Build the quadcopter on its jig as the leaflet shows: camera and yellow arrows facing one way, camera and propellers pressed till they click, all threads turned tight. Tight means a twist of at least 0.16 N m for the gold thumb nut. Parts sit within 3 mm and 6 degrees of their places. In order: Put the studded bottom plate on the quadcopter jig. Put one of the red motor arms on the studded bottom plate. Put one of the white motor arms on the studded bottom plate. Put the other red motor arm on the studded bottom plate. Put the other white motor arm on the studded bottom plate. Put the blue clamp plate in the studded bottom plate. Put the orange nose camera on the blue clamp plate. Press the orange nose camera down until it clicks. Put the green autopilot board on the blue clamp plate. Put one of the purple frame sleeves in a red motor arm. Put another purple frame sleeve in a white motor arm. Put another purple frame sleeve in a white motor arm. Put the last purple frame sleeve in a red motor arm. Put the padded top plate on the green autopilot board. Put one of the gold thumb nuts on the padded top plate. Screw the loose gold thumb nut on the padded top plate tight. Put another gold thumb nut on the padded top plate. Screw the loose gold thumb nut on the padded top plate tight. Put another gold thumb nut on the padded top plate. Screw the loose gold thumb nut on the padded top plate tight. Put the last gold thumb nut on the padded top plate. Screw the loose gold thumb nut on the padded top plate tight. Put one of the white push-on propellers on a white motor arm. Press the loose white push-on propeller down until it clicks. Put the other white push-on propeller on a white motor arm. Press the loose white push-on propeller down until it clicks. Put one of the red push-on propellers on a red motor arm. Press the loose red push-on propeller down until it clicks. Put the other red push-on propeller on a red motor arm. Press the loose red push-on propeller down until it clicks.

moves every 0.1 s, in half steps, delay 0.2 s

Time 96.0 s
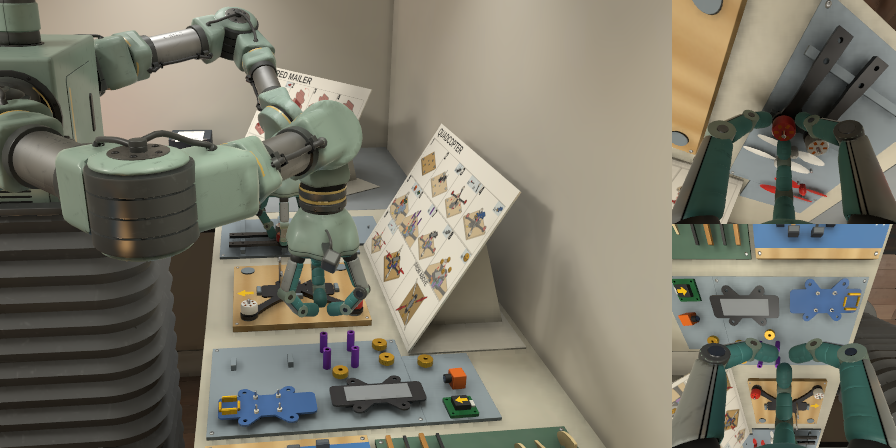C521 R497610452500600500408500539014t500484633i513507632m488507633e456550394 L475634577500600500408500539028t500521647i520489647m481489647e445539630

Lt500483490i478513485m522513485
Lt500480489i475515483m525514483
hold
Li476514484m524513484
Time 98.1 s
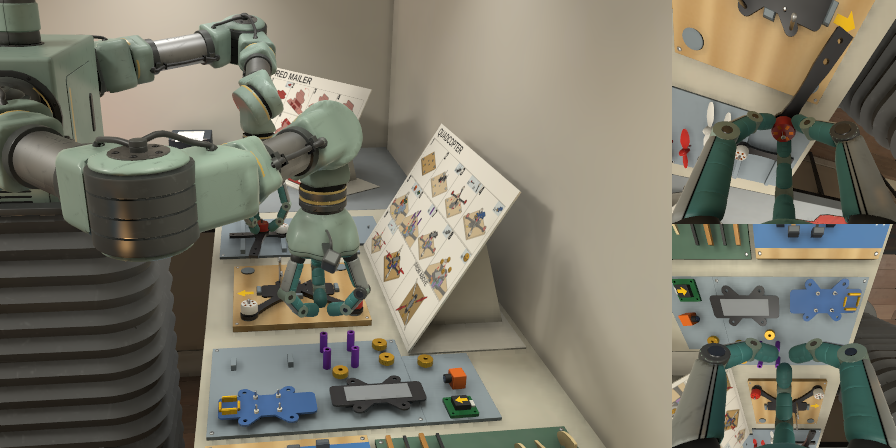C521 R497610452500600500408500539014t500484633i513507632m488507633e456550394 L465620557500600500454500411021t500518646i517491646m484491646e451542624

L473490451497390499500
L479498461497414499500
L484506475498440501500
L490508485500464500500
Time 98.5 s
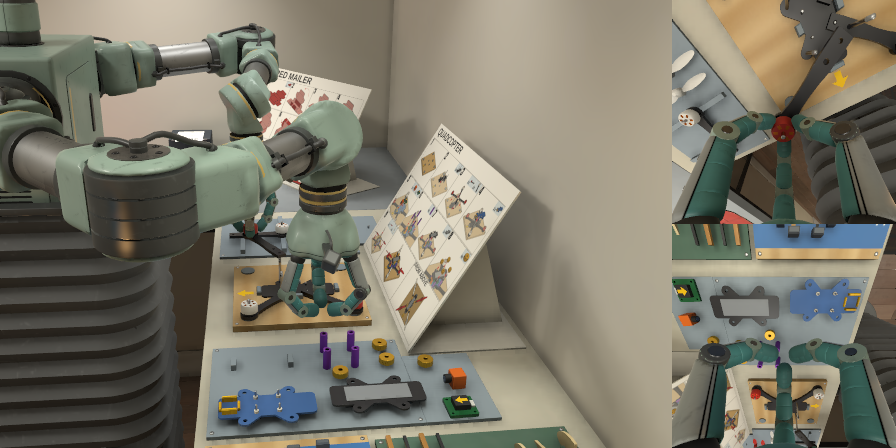C521 R497610452500600501408500539014t500484633i513507632m488507633e456550394 L461618548501600500517500402021t500518646i517491646m484491646e456546617

hold
hold
L496498502
hold
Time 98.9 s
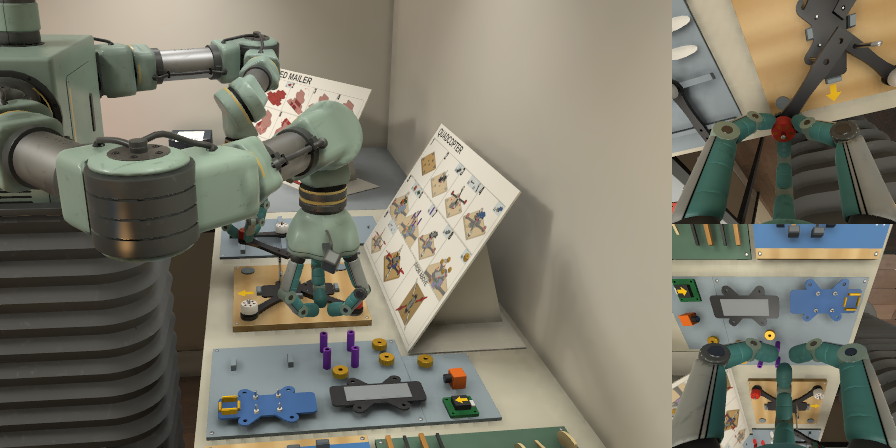C521 R497610452500600501408500539014t500484633i513507632m488507633e456550394 L460620545501600500538499407021t500518646i517491646m484491646e458550615

hold
Li475513484m523513485
hold
L497498504
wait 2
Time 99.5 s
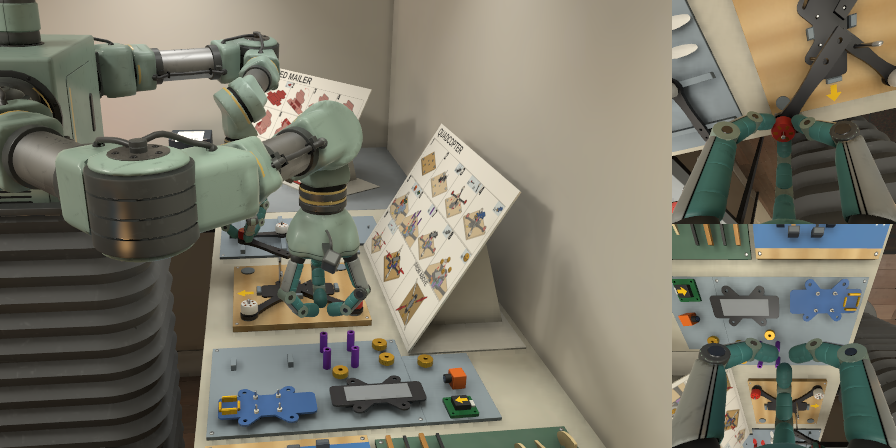C521 R497610452500600501408500539014t500484633i513507632m488507633e456550394 L460620545501600500538499407021t500518646i517490646m484491646e458550615

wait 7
L498498501
L501500502500504500500
L501504502
L501506502
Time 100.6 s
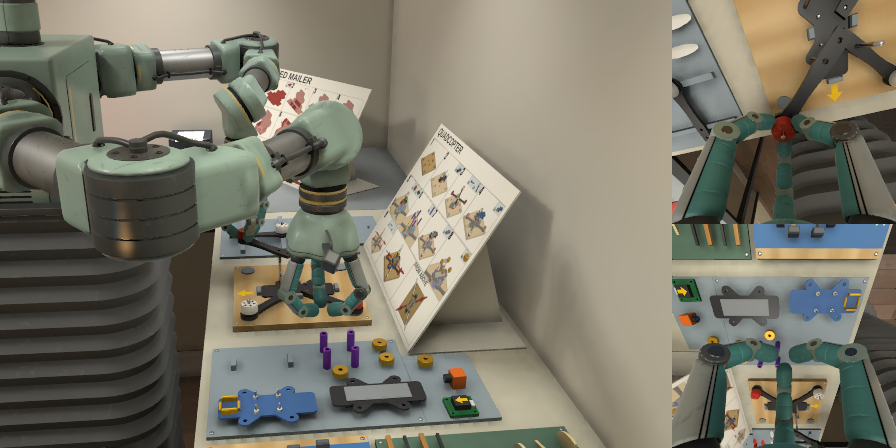C521 R497610452500600501408500539014t500484633i513507632m488507633e456550394 L460620545501600500538499407021t500518646i517490646m484491646e458550615

L499508503500502500500
L498508501
L498510501
L498510501
